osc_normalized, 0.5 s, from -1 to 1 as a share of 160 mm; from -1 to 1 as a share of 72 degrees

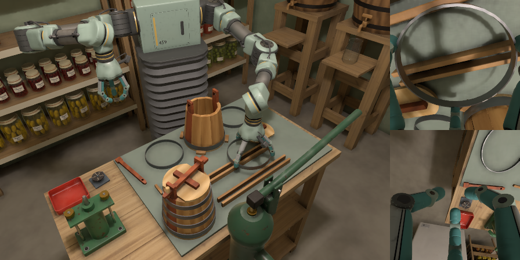R 383 -290 259, 1 0 -100, 100 9 1, 34, tips 0 -25 146, 21 13 147, -21 13 146. L 628 159 52, 0 -1 -100, 57 -82 1, 142, tips 0 90 141, 77 -43 142, -77 -44 142. Base. Camera 1348 -241 856, -74 19 -65, 29 96 -4

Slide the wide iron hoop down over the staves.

[0.000, 0.000, 0.000, 0.000, 0.000, 0.000, 0.52, 0.000, 0.000, 0.000, 0.000, 0.000, 0.000, 0.000, 0.000, 0.000, 0.001, -0.001, -0.021, 0.000, 0.000, 0.000, -1.00, 0.000, 0.139, -0.057, 0.133, -0.091, -0.063, -0.139, -0.097, -0.063, 0.000, 0.000, 0.000]
